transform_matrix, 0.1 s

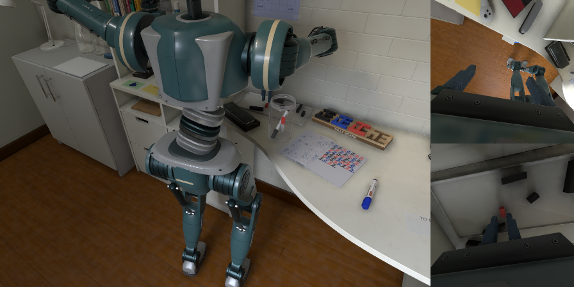R 500 -104 51, 0 0 -100, -13 -99 0, 19. L 313 337 355, 0 0 -100, 0 -100 0, 110. Base. Camera -684 -364 756, 71 33 -63, 38 -92 -5
right matrix: 0.991 -0.133 0.005 0.500 -0.133 -0.991 -0.003 -0.104 0.005 0.002 -1.000 0.051; gripper: 0.019
left matrix: 1.000 0.000 0.000 0.313 0.000 -1.000 0.000 0.337 0.000 0.000 -1.000 0.355; gripper: 0.110
base: 0.000 0.000 0.000

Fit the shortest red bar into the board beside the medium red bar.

right matrix: 0.991 -0.133 0.004 0.500 -0.133 -0.991 -0.003 -0.105 0.005 0.002 -1.000 0.049
